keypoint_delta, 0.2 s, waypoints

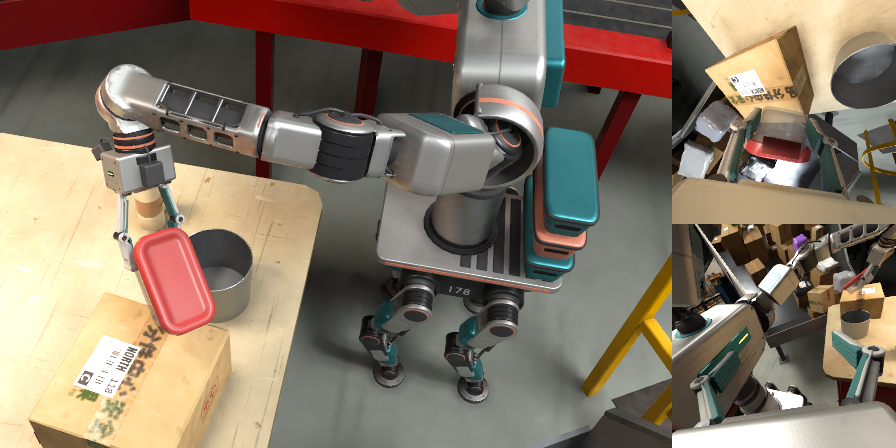R 108 929 1422, 26 25 -93, -97 11 -23, 144. L -222 1064 791, 14 85 -51, 75 24 61, 76. Camera 2142, 6 77 63, 100 -8 0

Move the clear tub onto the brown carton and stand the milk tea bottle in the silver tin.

R500500500 L492527491504474453502482488
